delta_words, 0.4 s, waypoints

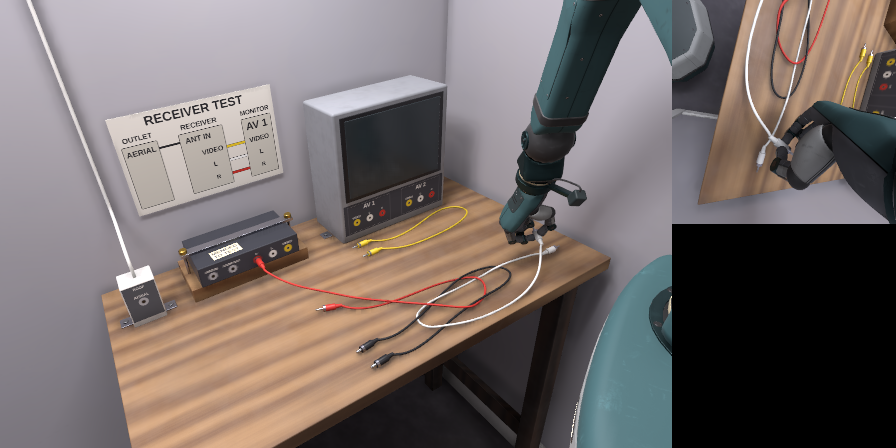R 357 517 755, 62 75 24, -79 59 18, 0, tips 18 36 105, 19 56 108, 7 45 62. Camera 568, -4 52 86, 100 8 0

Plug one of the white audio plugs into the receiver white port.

R left 28 down 5 away 12 tipnear 10 ccw 41 tipright 8 open 1t502516491i504483488m500500500
